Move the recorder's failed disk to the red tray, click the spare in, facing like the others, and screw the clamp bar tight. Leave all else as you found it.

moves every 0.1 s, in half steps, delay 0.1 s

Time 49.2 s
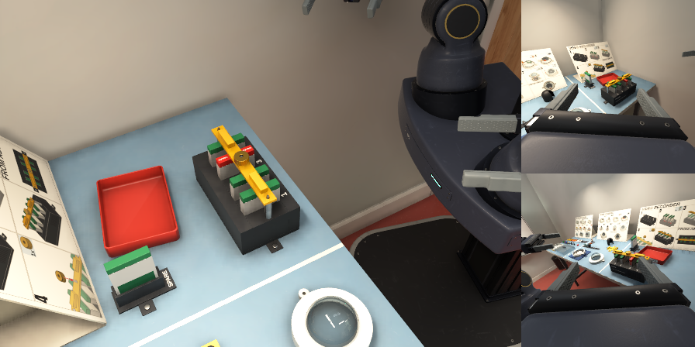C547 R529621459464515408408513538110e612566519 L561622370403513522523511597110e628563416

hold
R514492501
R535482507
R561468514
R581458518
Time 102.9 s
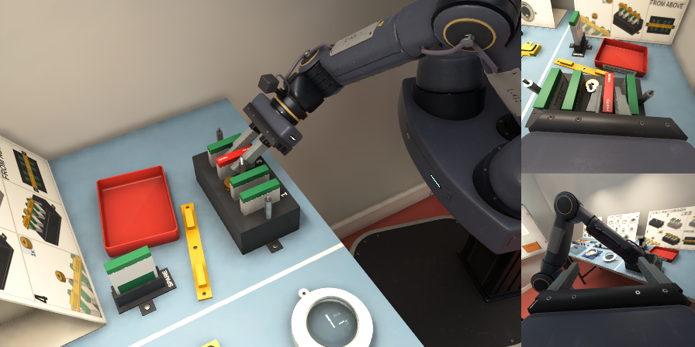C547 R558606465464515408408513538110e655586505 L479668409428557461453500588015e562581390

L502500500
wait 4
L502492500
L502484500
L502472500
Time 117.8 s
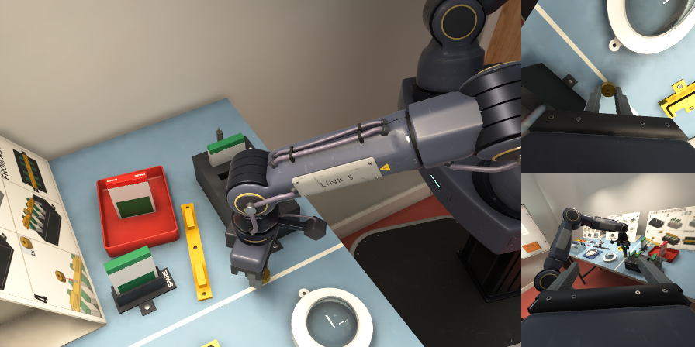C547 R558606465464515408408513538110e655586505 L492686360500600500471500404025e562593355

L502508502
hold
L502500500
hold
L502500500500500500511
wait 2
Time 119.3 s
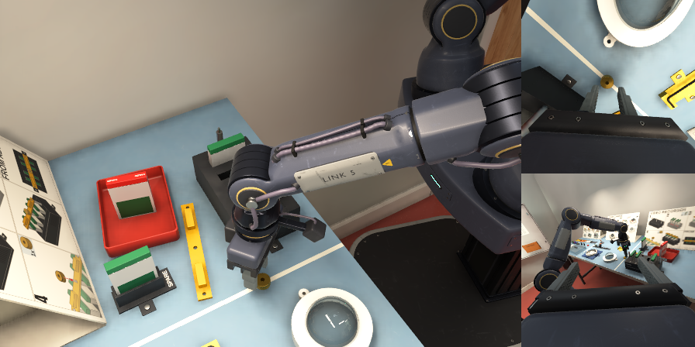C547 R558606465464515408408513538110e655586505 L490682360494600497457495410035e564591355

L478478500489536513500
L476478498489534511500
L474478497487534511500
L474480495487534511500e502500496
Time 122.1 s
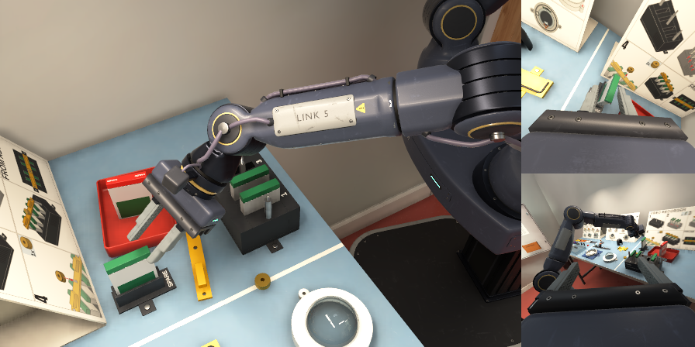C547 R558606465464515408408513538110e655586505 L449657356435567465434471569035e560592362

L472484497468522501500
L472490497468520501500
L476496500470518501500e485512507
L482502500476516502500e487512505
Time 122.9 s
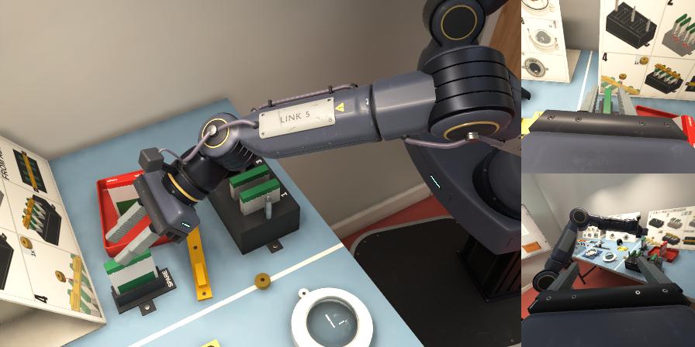C547 R558606465464515408408513538110e655586505 L440657355426554460453500588035e555596366

hold
hold
hold
L502516500
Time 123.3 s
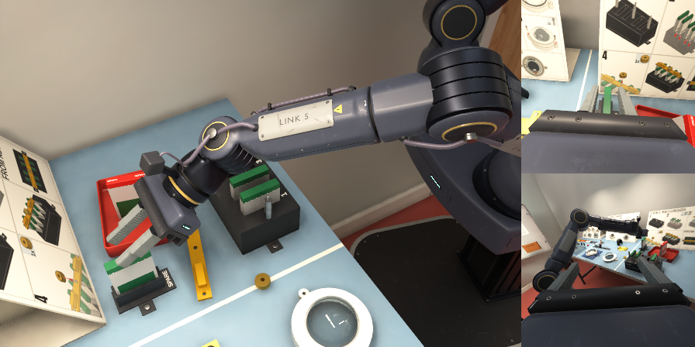C547 R558606465464515408408513538110e655586505 L439658355426554460453500588035e554596366

L504534500
L504544500
L502540502
L502534502
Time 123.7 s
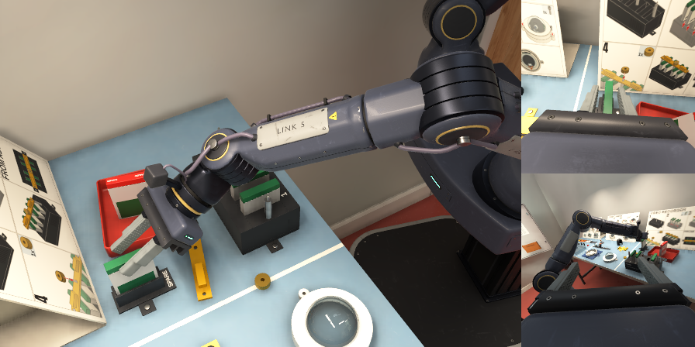C547 R558606465464515408408513538110e655586505 L440665355426554460453500588035e553598367

L502522500
L504510500
hold
L502498500
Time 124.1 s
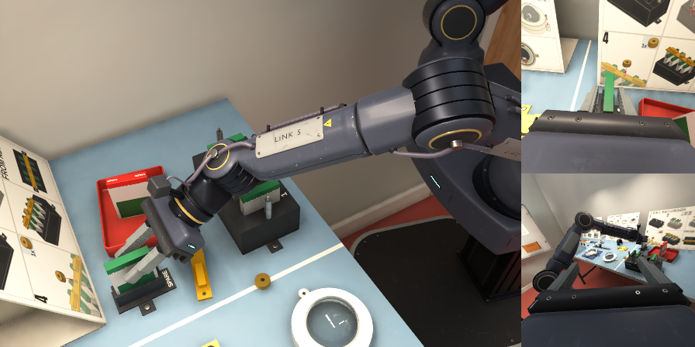C547 R558606465464515408408513538110e655586505 L440670356426554461453500588035e551600367

hold
L502498500500500500465
hold
hold
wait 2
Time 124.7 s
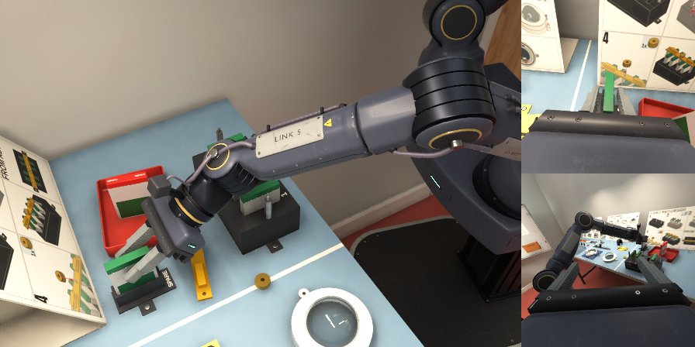C547 R558606465464515408408513538110e655586505 L440670356426554460453500588019e551600367

hold
hold
hold
L502476500
L502452500
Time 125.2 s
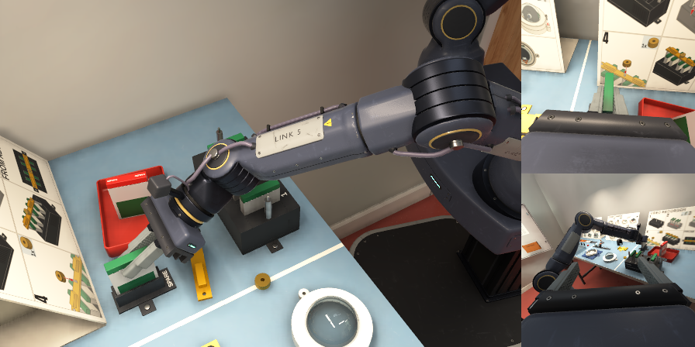C547 R558606465464515408408513538110e655586505 L440669356426554460453500588015e551600367

L505430507
L514430517
L532432541500500500500
L548434565500500498500e537450510
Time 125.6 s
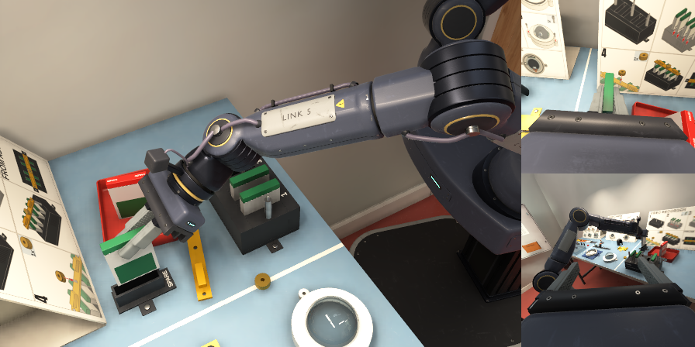C547 R558606465464515408408513538110e655586505 L442657358426554460453500588015e555594367

L559440578
L562446582502500498500
L562452582
L564452585500500498500
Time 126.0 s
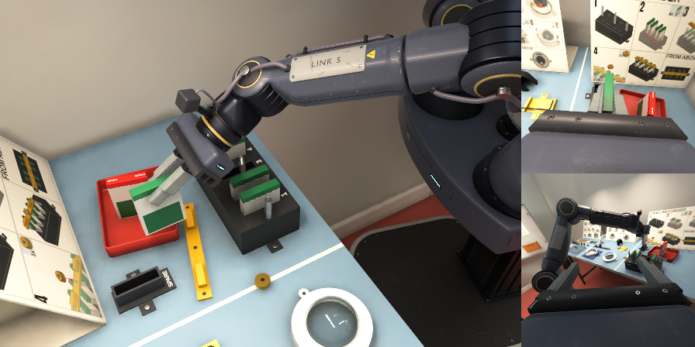C547 R558606465464515408408513538110e655586505 L453645374426555461453500588015e563584371

L566454587500500498500
L568460589502500498500
L570472589502500498500
L568492587500500496500
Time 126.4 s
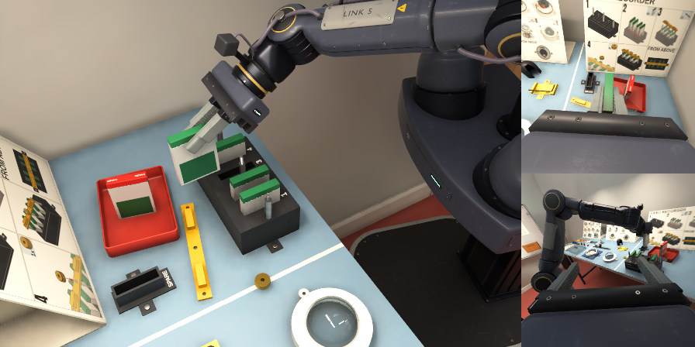C547 R558606465464515408408513538110e655586505 L467636392427557462453500588015e571576376

L560526580
L548558565502498498500
L529570537
L515564515500500498500
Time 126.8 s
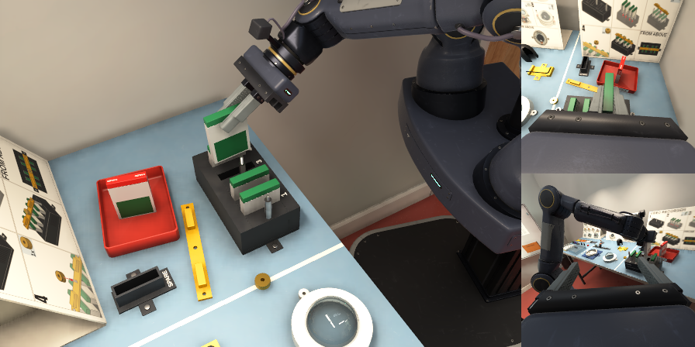C547 R558606465464515408408513538110e655586505 L478644408428558462453500588015e572574382

L504544502
L502526500e486512499
L502510500
hold
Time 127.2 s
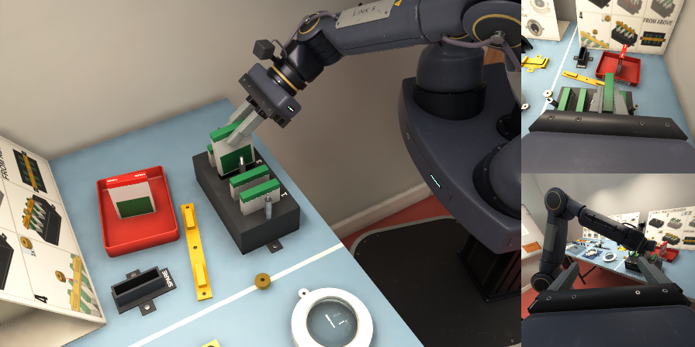C547 R558606465464515408408513538110e655586505 L479652409429559462453500588015e568577384

hold
hold
L502502498
L502508498
L502508498
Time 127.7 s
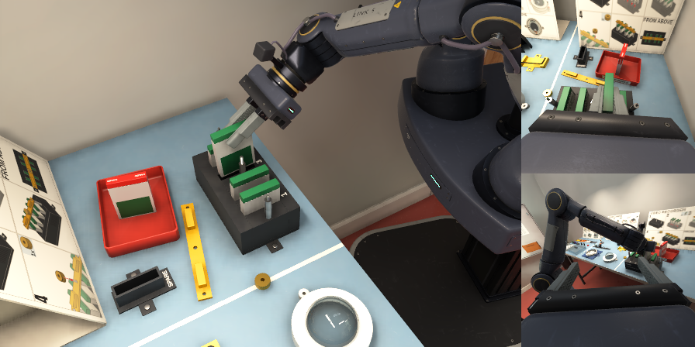C547 R558606465464515408408513538110e655586505 L479653409429559462453500588015e568577384

L500506500
L498502498
L496502498
L500502498500500504500
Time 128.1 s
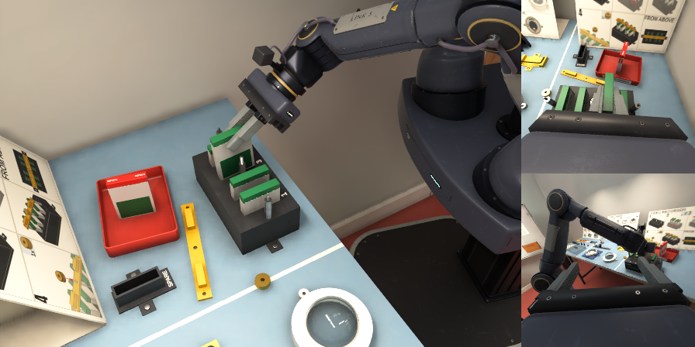C547 R558606465464515408408513538110e655586505 L478655408429559462453500588015e567577385

L502504500497500506500
L502504500
hold
hold
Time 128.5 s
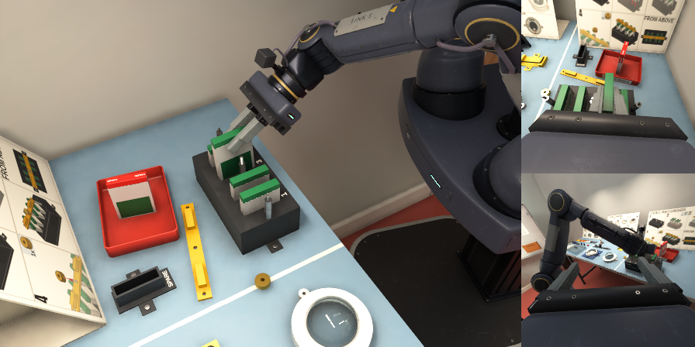C547 R558606465464515408408513538110e655586505 L478656409428558461453500588015e566578385

hold
L504508500497500506500
L508520503497500510500
L506534501
L504542500
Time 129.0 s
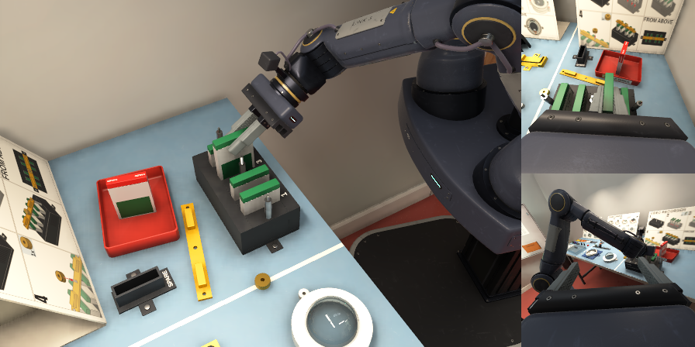C547 R558606465464515408408513538110e655586505 L479658409426554461453500588015e565578387

L502544500
L502540500
L502530500
L502524500
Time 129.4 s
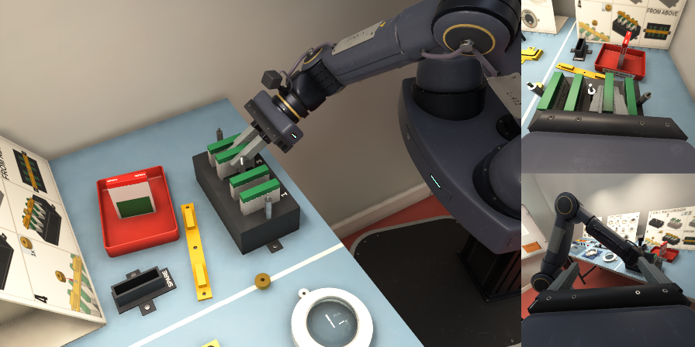C547 R558606465464515408408513538110e655586505 L479667409426554461453500588015e561582389

L502524500
L500530500
L500530500
hold
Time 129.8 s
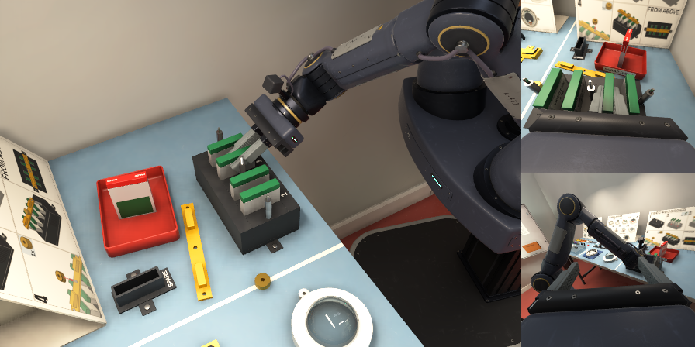C547 R558606465464515408408513538110e655586505 L479668409425553460453500588015e560583390

hold
L502520500
L502510500
L502502500
L502494500
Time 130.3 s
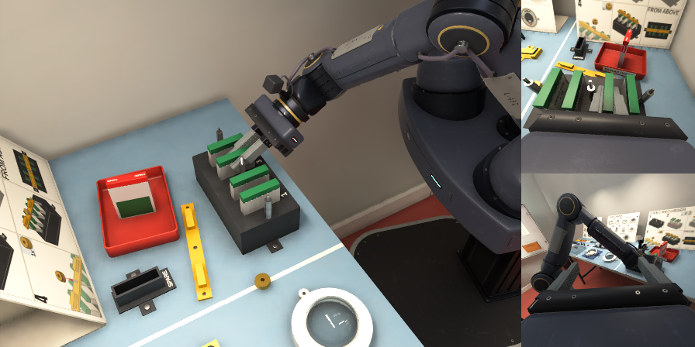C547 R558606465464515408408513538110e655586505 L479668409425553460453500588015e560583390

hold
L502492500
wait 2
L502494500502502498510
L502494500502502498506
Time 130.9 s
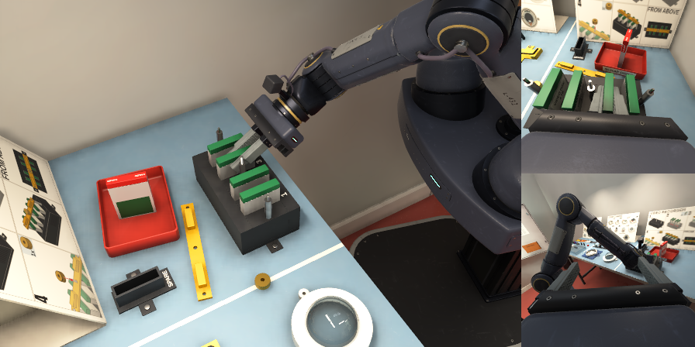C547 R558606465464515408408513538110e655586505 L479668409425553460453500588015e560583390

hold
hold
L502490498500500498500
L502466498
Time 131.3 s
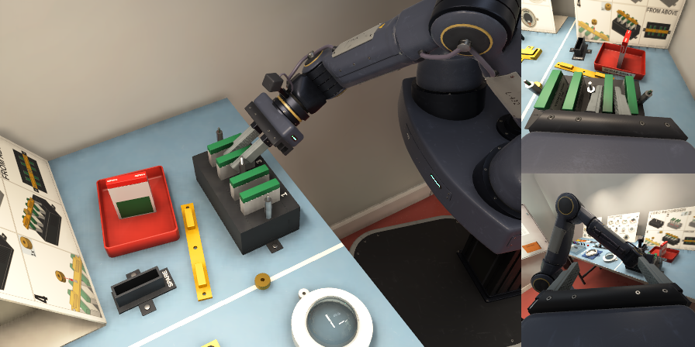C547 R558606465464515408408513538110e655586505 L479666409425553461453500588021e561582389

L502450500504498498500
L502448500510496497500
L499458492519490494500
L494468483527484493500
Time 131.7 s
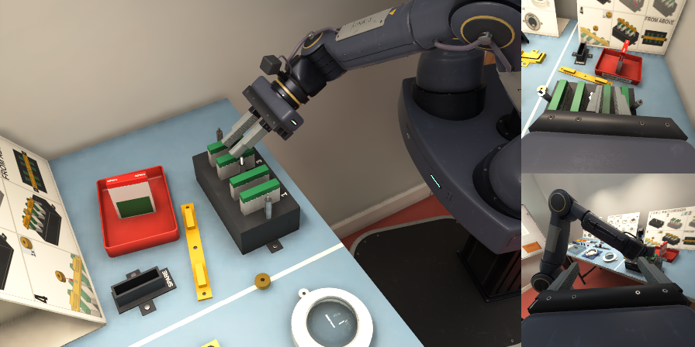C547 R558606465464515408408513538110e655586505 L479657409427556462451496587021e566578387

L487480473531480491500
L483492466533480489500
L481502464533480489500
L481510464531478489500
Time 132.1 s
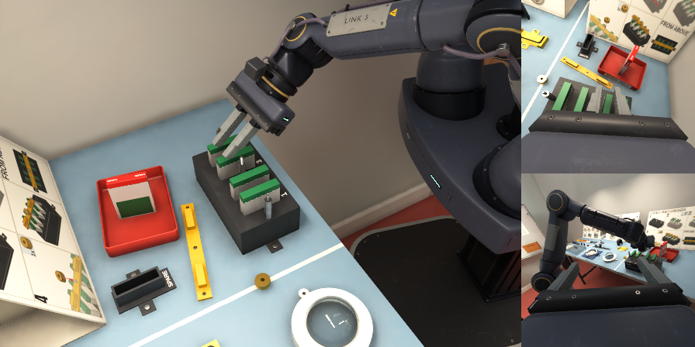C547 R558606465464515408408513538110e655586505 L475654402438571467437479575021e568578379

L481514466529476489500
L481516464527474489500e479524470
L483518464527474489500
L483522464527474487500
